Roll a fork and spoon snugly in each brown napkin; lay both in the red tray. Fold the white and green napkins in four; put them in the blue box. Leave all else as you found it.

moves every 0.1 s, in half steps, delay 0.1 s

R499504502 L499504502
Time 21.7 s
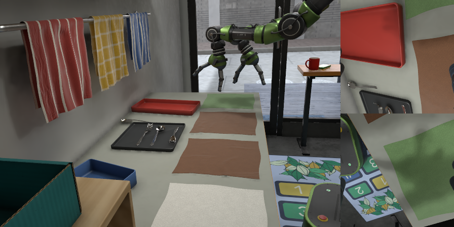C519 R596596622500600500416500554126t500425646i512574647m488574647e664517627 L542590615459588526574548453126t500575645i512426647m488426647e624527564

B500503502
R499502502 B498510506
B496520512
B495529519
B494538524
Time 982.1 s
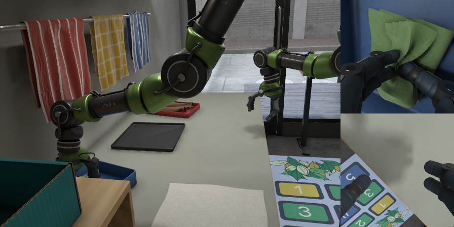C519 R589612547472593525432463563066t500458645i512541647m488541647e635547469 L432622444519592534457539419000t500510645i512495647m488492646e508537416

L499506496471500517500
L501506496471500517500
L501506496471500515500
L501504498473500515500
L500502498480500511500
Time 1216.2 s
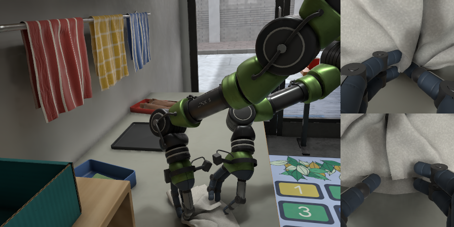C519 R526627418456589487460493591040t500471645i512528646m488527647e622545459 L501627411502600502531501405000t500513646i512498647m488497647e553521388

Rm500502501
R501502498
R503504497m500503501
R506506499500502500500
R506508499m500503501
R508510500500502500500m500503501
hold
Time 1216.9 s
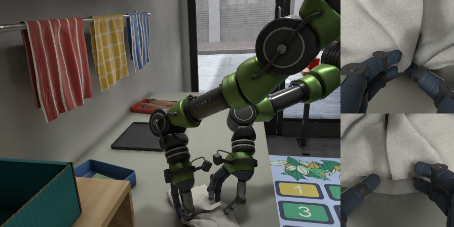C519 R526627418455589488460492592041t500470645i512528646m488528647e622545459 L501627411502600502531501405000t500513646i512498647m488497647e553521388

Rm500503500
hold
hold
R507506503501498498500m500503501
R507502503505498495500
R506500501507496494500
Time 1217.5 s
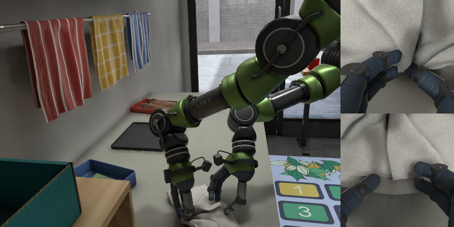C519 R526627418455589488460492591041t500470645i512528646m488529646e623545459 L501627411502600502531501405000t500513646i512498647m488497647e553521388

R506498501507496494500m500503501
R504498501503496495500t500499500m500501500
R504500499t500499501m500499500
R502502500m500498499
R502504500t500499501
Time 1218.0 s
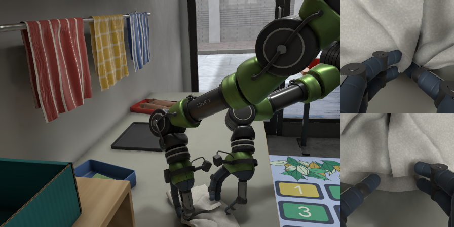C519 R527627418458590490458491590042t500471645i512528646m488531647e621545459 L501627411502600502531501405000t500513646i512498647m488497647e554522388

hold
hold
Rt500498500
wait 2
R502504500t500504500i500495500m500496500
hold
Rm500496500
Rt500504500i500495500m500496500
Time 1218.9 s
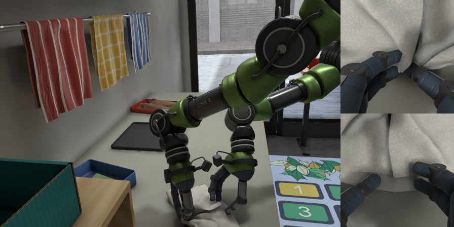C519 R527627418459590489458492590038t500471645i512526646m488527646e621544459 L501627411502600502531501405000t500513646i512498647m488497647e553521388

Rt500505500i500496500m500496500
Ri500496500m500496500
Ri500496500m500496500
Rt500505500i500496500m500496500
Rt500505500i500496500m500496500
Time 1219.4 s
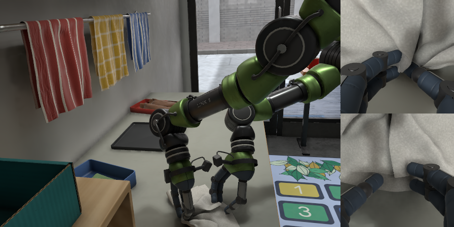C519 R527627418459590489458492590029t500474645i512519646m488522646e621544458 L501627411502600502531501405000t500513646i512498647m488497647e553521388

Rt500505500i500496500m500496500
Rt500505500i500496500m500496500
Rt500505500i500496500m500496500
Rt500505500i500496500m500496500
Rt500505500i500496500m500501500
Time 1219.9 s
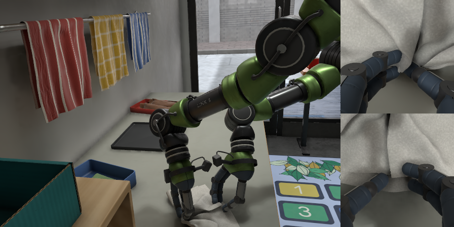C519 R526627418458590490458491590019t500481646i512514646m488520646e621544459 L501627411502600502531501405000t500513646i512498647m488497647e553521388

Rt500505500i500496500
Rt500505500i500495500
Rt500505500i500495500
Rt500505500i500495500m500501501
Rt500506500i500494500
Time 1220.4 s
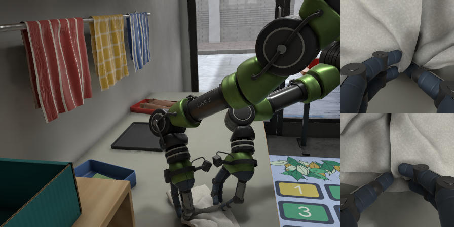C519 R526627418458590490458491590012t500487646i512510647m488521646e621544459 L501627411502600502531501405000t500513646i512498647m488497647e553521388

Rt500506500i500494500
Rt500506499i500493499
Rt500506499i500494499
Rt500503499i500497499
Rt500508496i500492496m500496499
Rt500514493i500487494m500491498
Rt500517491i500485493m500488497
hold
